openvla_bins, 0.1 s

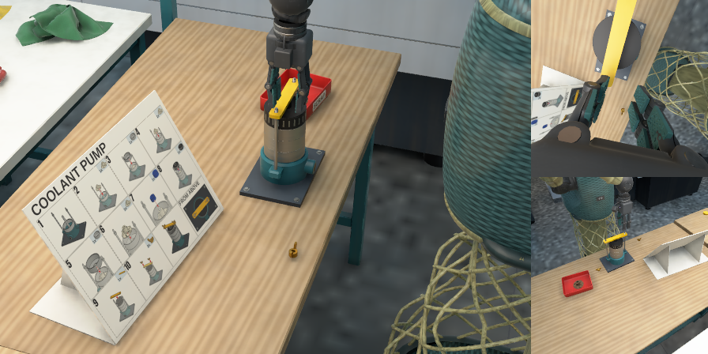R 46 -162 1644, -1 78 62, 95 20 -24, 44. Camera 1131, 0 -79 -61

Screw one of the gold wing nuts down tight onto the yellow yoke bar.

129 142 116 128 128 128 100
